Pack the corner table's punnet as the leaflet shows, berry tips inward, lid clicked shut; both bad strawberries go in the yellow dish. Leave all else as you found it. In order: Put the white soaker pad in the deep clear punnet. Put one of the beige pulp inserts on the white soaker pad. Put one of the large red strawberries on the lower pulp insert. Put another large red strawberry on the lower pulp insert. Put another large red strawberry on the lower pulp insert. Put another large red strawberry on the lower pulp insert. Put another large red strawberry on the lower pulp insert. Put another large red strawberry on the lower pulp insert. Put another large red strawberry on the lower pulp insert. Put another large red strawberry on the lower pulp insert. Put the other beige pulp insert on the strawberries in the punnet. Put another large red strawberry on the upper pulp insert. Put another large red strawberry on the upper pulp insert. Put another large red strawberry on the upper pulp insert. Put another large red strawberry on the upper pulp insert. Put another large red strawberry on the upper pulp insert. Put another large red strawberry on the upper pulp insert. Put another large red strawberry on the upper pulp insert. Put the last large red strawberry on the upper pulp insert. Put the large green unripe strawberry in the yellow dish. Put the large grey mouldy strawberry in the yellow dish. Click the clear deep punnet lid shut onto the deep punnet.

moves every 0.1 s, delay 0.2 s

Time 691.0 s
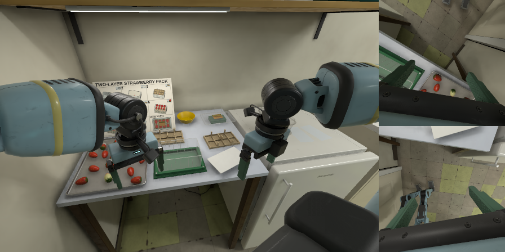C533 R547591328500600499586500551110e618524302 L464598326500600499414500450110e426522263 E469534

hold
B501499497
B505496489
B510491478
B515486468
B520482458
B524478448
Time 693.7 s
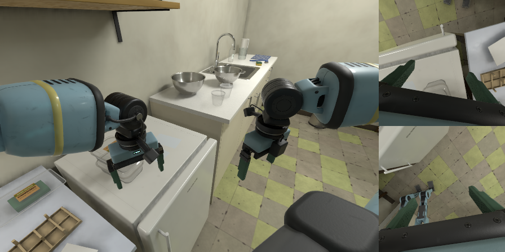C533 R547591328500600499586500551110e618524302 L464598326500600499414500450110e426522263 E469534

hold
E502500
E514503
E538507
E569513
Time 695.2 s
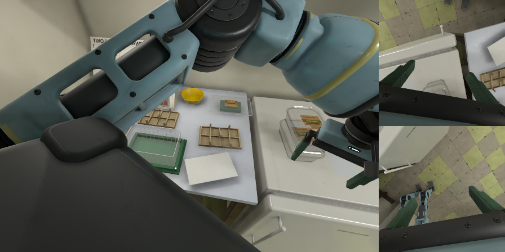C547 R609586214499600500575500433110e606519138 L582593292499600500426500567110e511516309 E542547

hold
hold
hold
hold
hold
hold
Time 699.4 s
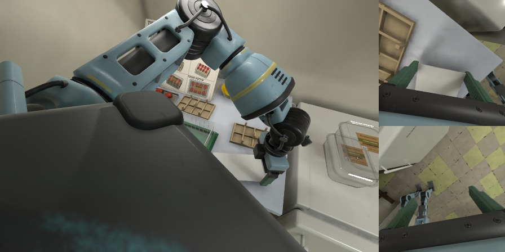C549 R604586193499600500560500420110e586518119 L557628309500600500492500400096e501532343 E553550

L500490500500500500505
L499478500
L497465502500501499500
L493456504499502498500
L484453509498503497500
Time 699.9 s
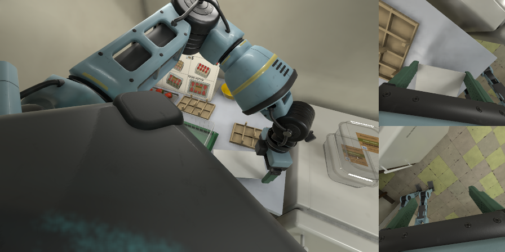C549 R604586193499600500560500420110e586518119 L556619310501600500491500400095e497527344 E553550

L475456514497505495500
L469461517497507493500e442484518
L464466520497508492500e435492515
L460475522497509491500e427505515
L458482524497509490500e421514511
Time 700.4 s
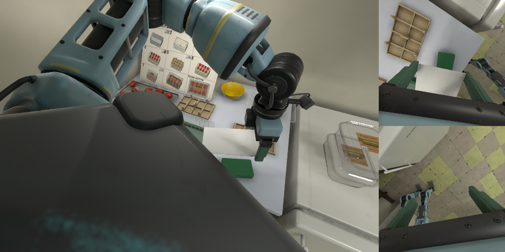C549 R604586193499600500560500420110e586518119 L542596317512599495481497402095e470518353 E553550

L455492526497509489500e419526504
L455497526497510489500e417535497
L456501525498509489500e423541488
L460501522498508490500e432541481
L469501517499506492500e451534481
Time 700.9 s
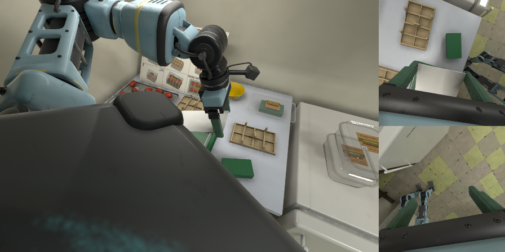C549 R604585193499600500560500420110e586518118 L519591331531594485463498407095e427533353 E553550

L479501512500504495500
L490500506500502498500
hold
hold
hold
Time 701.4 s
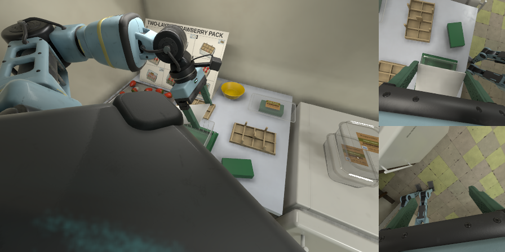C549 R604585193499600500560500420110e586518119 L509591336538591482457500410095e411544347 E553550

L497508502499500497500
L495516503497500494500
L493523504496501492500
L493526504496501492500
L495526503497500494500
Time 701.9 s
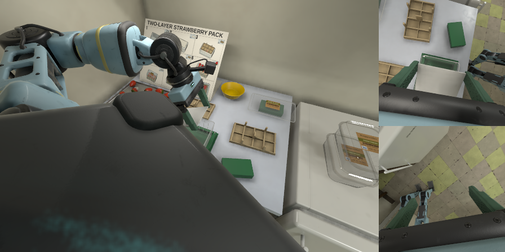C549 R604585193499600500560500420110e586518119 L508597337545587478456500410095e406548344 E553550

L497523502498500496500
L498518501499500498500
L499512501
L500506500
L500502500500500500510
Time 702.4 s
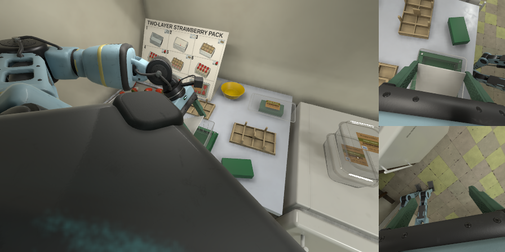C549 R604585193499600500560500420110e586518119 L506608338550583475456500410095e403550341 E553550

L500500500500500500508
hold
hold
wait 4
L500490500
L500481501500499500500
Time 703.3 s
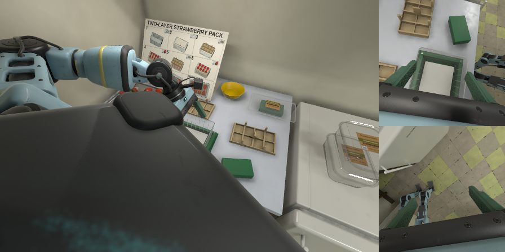C549 R604585193499600500560500420110e586518119 L506609338550583475456500410103e403550341 E553550

L500485507498494503500
L500495516495488508460
L501503530492477515460
L501507541490467520460
L500509546491462522460
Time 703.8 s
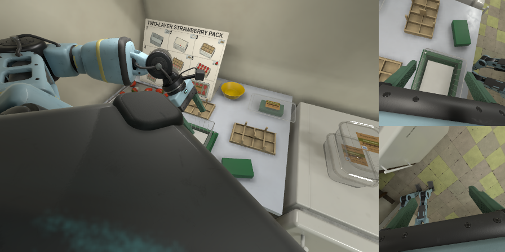C549 R604585193499600500560500420110e586518119 L506603341548585477465494407101e404549342 E553550

L500510547493461521460
L500512548495459520463
L500513548497458519500
L500515547499458518500
L499517546502459516500e539489512
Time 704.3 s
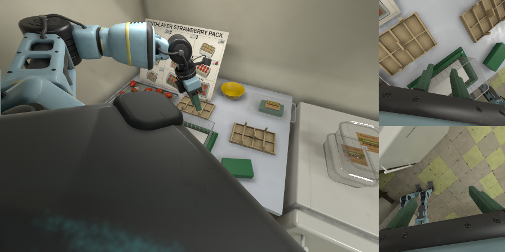C549 R604585193499600500560500420110e586518119 L506608365525596488537480409029e419542351 E553550

L499515538503466513500e535492509
L500510528504475509500e525501506
L499506514502487505500e512505503
L499502505501496502500
hold
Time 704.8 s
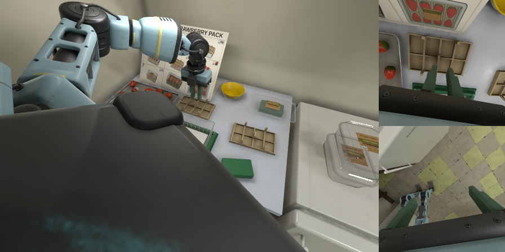C549 R604585193499600500560500420110e586518119 L506616388501600499589499455020e439539357 E553550

hold
hold
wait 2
L499501500
hold
hold
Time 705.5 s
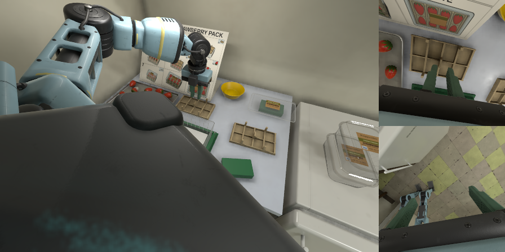C549 R604585192499600500560500420110e586518118 L506616388500600500590500456020e439539357 E553550

hold
L500508500
L499516500
L499522500
L499523501
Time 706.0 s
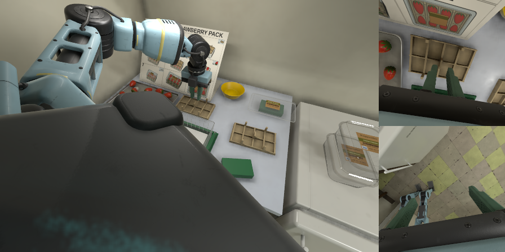C549 R604585192499600500560500420110e586518119 L506620388500600500590500456020e439540357 E553550

L500520500
L500516500
L500509500
hold
hold
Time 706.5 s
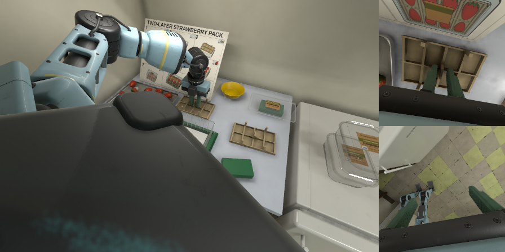C549 R604585192499600500560500420110e586518118 L505629388500600500590500456020e441543358 E553550

L500500500500500500496
hold
L500500500500500500496
hold
L500500500500500500497
hold
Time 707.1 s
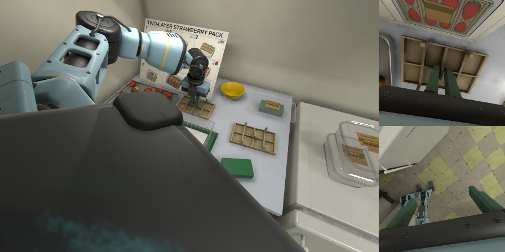C549 R604585192499600500560500420110e586518118 L505629388500600500590500456013e442543358 E553550

L500500500500500500497
hold
L500500500500500500497
hold
L500498500
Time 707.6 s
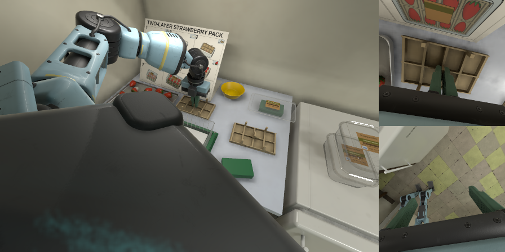C549 R604585192499600500560500420110e586518118 L505629388500600500590500456004e442543358 E553550

L500490500500500500505
L500478500
L500464499
L499455496
L496456485e482486495
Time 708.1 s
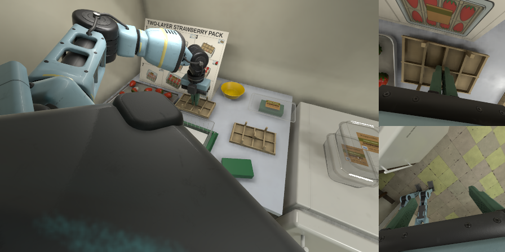C549 R604585192499600500560500420110e586518118 L505623388500600500590500456004e439541357 E553550

L493463473
L491473461
L489483451
L488491447
L488496446
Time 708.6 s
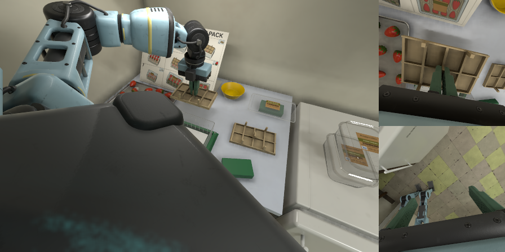C549 R604586193499600500560500420110e586518119 L502603375500600501590500456004e427538354 E553550

L488500448
L489502452
L492503463
L495502475
L498501487
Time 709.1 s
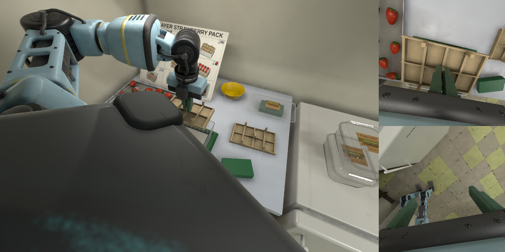C549 R604585193499600500560500420110e586518119 L496602348500600501590500456004e419541351 E553550

hold
hold
hold
L499512501500499499500
L498524501
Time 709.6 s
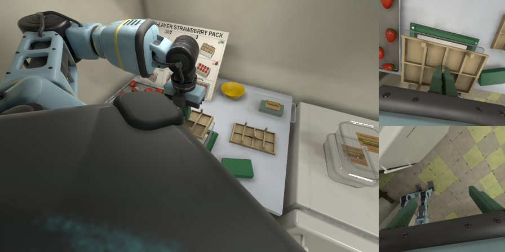C549 R604585193499600500560500420110e586518119 L495602343500600500590500456004e418541351 E553550

L498532501
L499534501
L500535500501500500500
L500532500
L500524500
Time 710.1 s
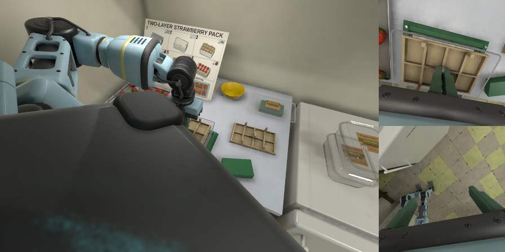C549 R604585193499600500560500420110e586518119 L494619343500600500590500457004e420544351 E553550

L500515500
L500507500
L500502500500500500513
L500500500
hold
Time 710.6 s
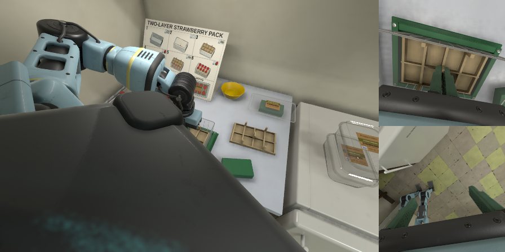C549 R604585193499600500560500420110e586518119 L494626344500600501590500457007e422545352 E553550

hold
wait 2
L500489500
L500476500
L500464500
L498459500
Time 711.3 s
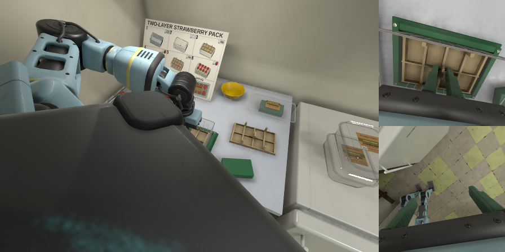C549 R604585193499600500560500420110e586518119 L494624343500600501590500457017e421545352 E553550

L492466502500498500500
L482478505500496500525
L467489509499493500500
L455497512499491500500e456517469
L448500514500489500500e455523462
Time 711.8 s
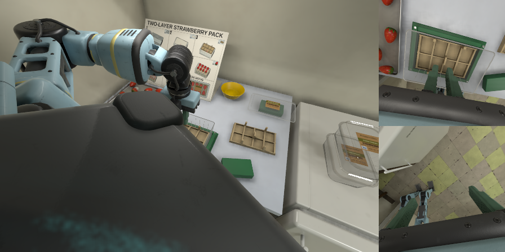C549 R604586193499600500560500420110e586518119 L489606345501600501592499461028e409546345 E553550

L445502514500488501500e457524458
L445507514500489501500e463520457
L447514515500489501500e469516458
L454522513500490501500e477512464
L461527511500492501500e483507472
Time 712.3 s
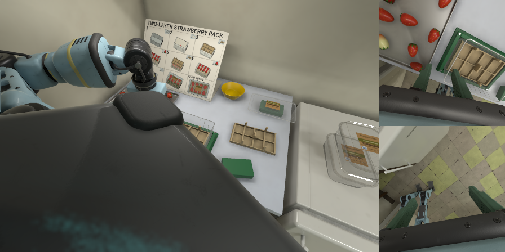C549 R604585193499600500560500420110e586518119 L461608353501600500598499480042e387557323 E553550

L472525508500494501500e490504482
L483518505e494503489
L493509502500499500500
hold
hold
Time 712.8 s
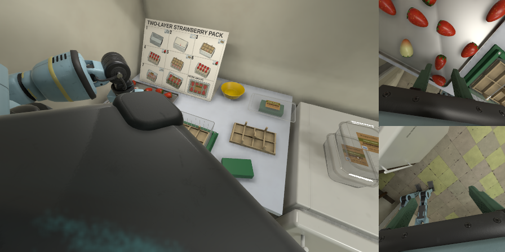C549 R604585193499600500560500420110e586518119 L445619357500600500600500491042e381559314 E553550

hold
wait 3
L501500500
hold
hold
hold
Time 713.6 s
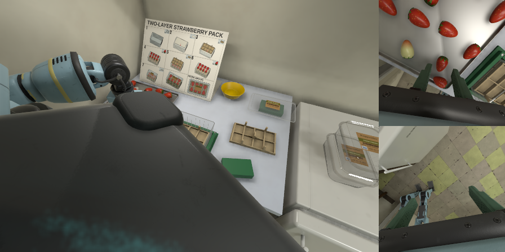C549 R604585193499600500560500420110e586518119 L445619357500600500600500491042e381559314 E553550

L501510500500508500497
L501520500500515500500
L500522500500512500500
L500519500501505500497e500502502
L500512500
L500504500500500500497
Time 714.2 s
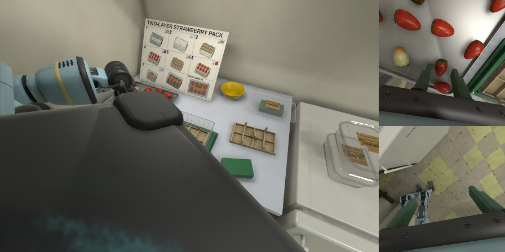C549 R604585193499600500560500420110e586518119 L445627357500600500597500476036e382558315 E553550

hold
L500500500500500500497
hold
L500500499500499500497
hold
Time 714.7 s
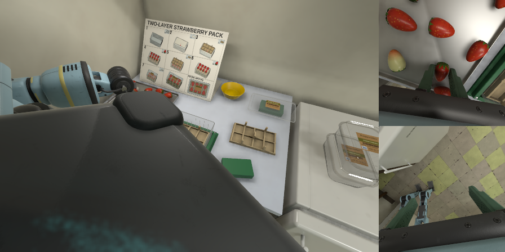C549 R604585193499600500560500420110e586518119 L445629357500600500597500476030e382559316 E553550

L500498500500500500497
L500488500
L501476500500500500497
L503463499e500500498
L509456498500501500500e502501502
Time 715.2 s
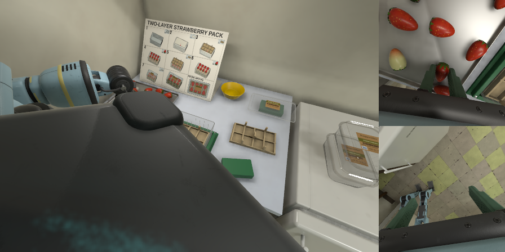C549 R604585193499600500560500420110e586518119 L445626357500600500597500476026e382558315 E553550

L523461496500502499500e509498517
L539470493499504499500e516492530
L550482490499505499500e526488540
L557491489499505499500e533483545
L559497488499505499500e538481545
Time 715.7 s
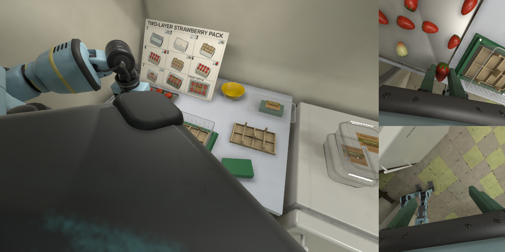C549 R604586193499600500560500420110e586518119 L458607355501600500596499472026e388556326 E553550

L559500488499506498500
L559503488499506498500
L559504488499505498500
L557504488500505498500
L553503489500505498500
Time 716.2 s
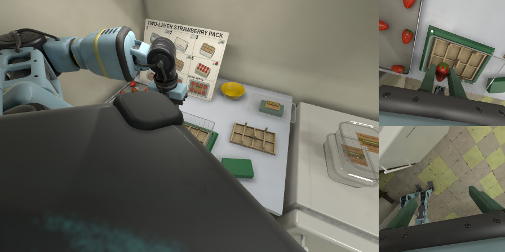C549 R604585193499600500560500420110e586518119 L489606348503600498593497463026e414544348 E553550

L542503491500504498500
L528502494500503498500
L514501498
hold
hold
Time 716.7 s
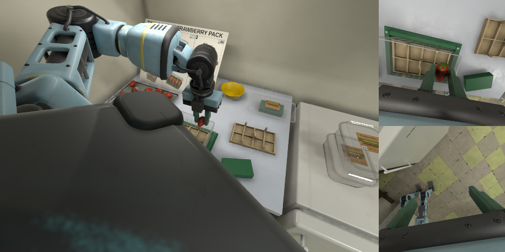C549 R604586193499600500560500420110e586518119 L510608343505600498590495456026e432539356 E553550

hold
L500500500
hold
L500506500
L500517500e504501501
L500529501e505504502
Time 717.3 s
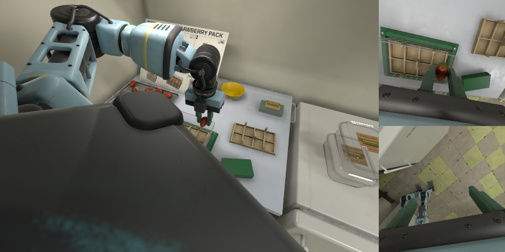C549 R604586193499600500560500420110e586518119 L511608343505600498590494456026e433539356 E553550

L500535502e507508502
L499534500e507509502
L500523500
L499513500
L500504500
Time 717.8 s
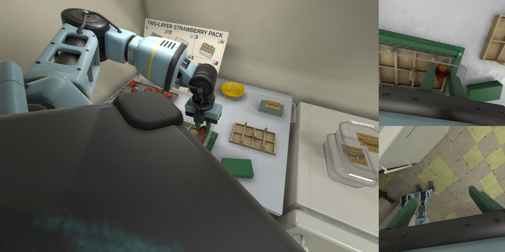C549 R604585193499600500560500420110e586518118 L511622343505600498590494456026e437542357 E553550

L499502500500500500504
L500500500
hold
hold
hold
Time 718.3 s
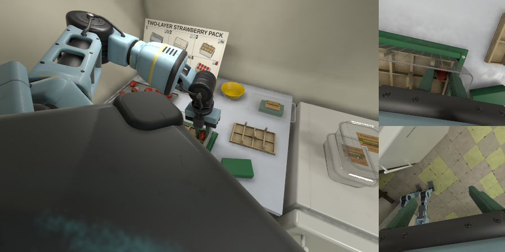C549 R604585193499600500560500420110e586518119 L511626343505600498590494456030e437543357 E553550

hold
L500488500
L500475500
L500463500
L498458501
L490466506500499501500
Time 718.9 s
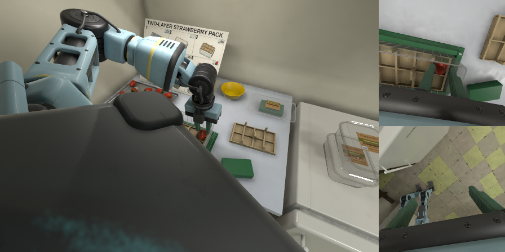C549 R604585193499600500560500420110e586518118 L511616343505600498590494456030e435540356 E553550

L480481513500499501512
L467494523499499501500
L456501531500498501500
L451504534
L450504534501498501500
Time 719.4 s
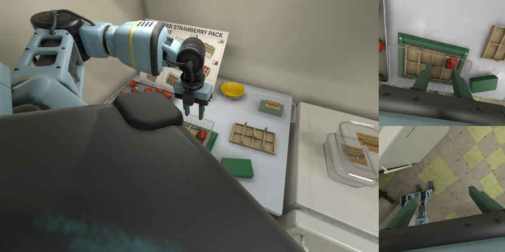C549 R604585192499600500560500420110e586518118 L498606353504600498591495458042e418542351 E553550

L450504534500498502500
L450504534500498502500e469512477
L450504534501498501500e474514477
L449505534501498501500e478513480
L450507534e483508483
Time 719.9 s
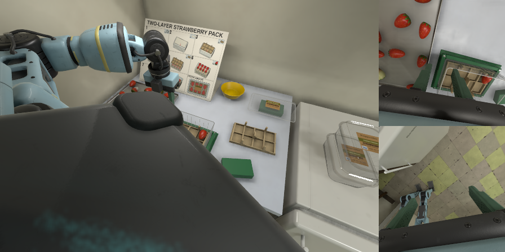C549 R604585192499600500560500420110e586518118 L471608371503600499592497461042e399550338 E553550

L450511534501498502500e487505487
L451512534501498502500e491504490
L452514533e495504494
L454514532501498501500e497502496
L457515530
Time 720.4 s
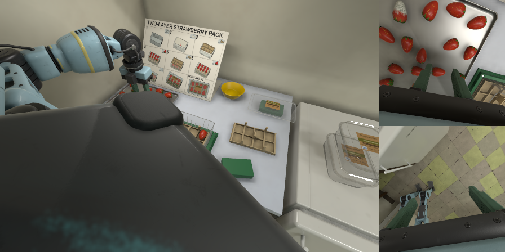C549 R604585193499600500560500420110e586518119 L444614390502600499593498464042e393553332 E553550

L466512524501499501500
L477508516
L490503508
L497501503
hold
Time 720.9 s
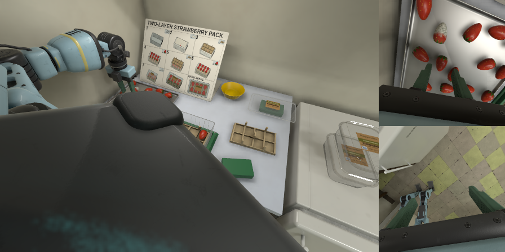C549 R604586193499600500560500420110e586518119 L428620401501600500594499465042e394553333 E553550

hold
L502510499500502500497
L504520498500505500500e503504502
L503522499
L501519500500501500497
L500512500
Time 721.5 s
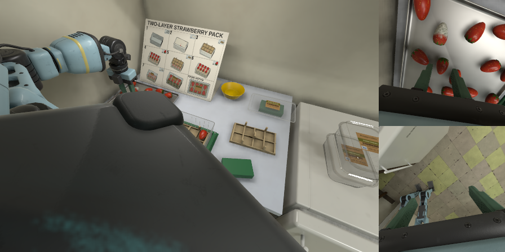C549 R604585193499600500560500420110e586518119 L429625400500600500592500461039e395553334 E553550

L500504500501500500497
hold
L500500499500500500497
hold
L500500500500500500497
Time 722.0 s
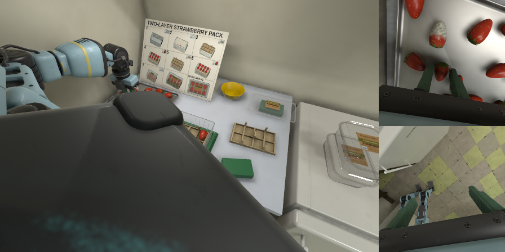C549 R604585193499600500560500420110e586518119 L429629400500600500592500461030e395553334 E553550

hold
L500498500500500500497
L500488500
L500476500500500500497
L501461499
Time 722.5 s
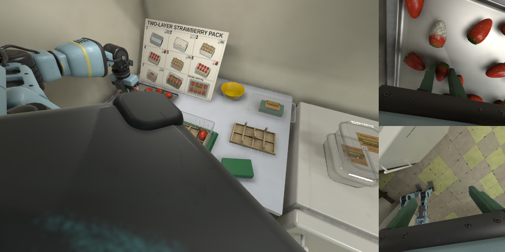C549 R604585193499600500560500420110e586518119 L429628400500600500592500461027e395553334 E553550

L505453496e496501496
L514457490e497502497
L525467483e499500499
L536482475499501500500e501498502
L545493469e503499503
